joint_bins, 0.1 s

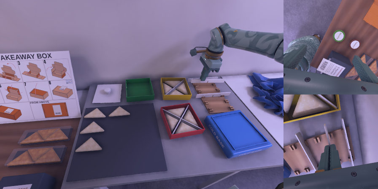R joints 109 61 -109 68 -111 95 -93, 559 -503 67, 0 -1 -100, 94 -33 0, 2. L joints 127 108 -98 138 147 -135 -9, 286 429 155, -1 0 -100, 100 0 -1, 110. Torso joints 237. Base. Head -21 46. Camera 186 -28 472, 66 -25 -71, -35 -94 0

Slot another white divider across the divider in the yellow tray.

129 134 131 141 123 131 169 0 128 128 128 128 128 128 128 255 128 128 128 128 128 128
